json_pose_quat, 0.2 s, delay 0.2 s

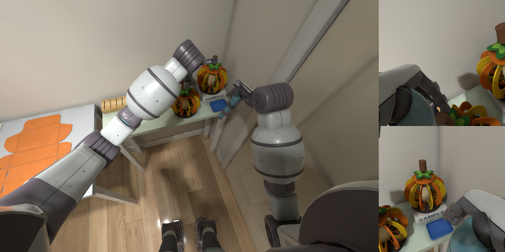R 537 -196 211, 12 46 -88, 88 -46 -12, 119, tips 21 -14 152, 30 130 154, 6 130 155. L 687 -16 208, 0 1 -100, -95 -30 0, 19, tips 21 -37 153, 34 -76 155, 9 -77 154. Base. Camera 114 -5 759, 51 -3 -86, -6 -100 0
{"right": {"position": [0.537, -0.196, 0.211], "rotation": [0.173, -0.837, -0.488, -0.175], "gripper": 0.119, "thumb": [0.021, -0.014, 0.152], "index": [0.030, 0.130, 0.154], "middle": [0.006, 0.130, 0.155]}, "left": {"position": [0.687, -0.016, 0.208], "rotation": [0.002, -0.807, 0.590, 0.002], "gripper": 0.019, "thumb": [0.021, -0.037, 0.153], "index": [0.034, -0.076, 0.155], "middle": [0.009, -0.077, 0.154]}, "base": [0.000, 0.000, 0.000]}

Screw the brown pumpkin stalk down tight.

{"left": {"position": [0.687, -0.015, 0.204], "rotation": [0.003, -0.779, 0.627, 0.002], "gripper": 0.003, "thumb": [0.022, -0.051, 0.150], "index": [0.033, -0.071, 0.153], "middle": [0.009, -0.073, 0.152]}}
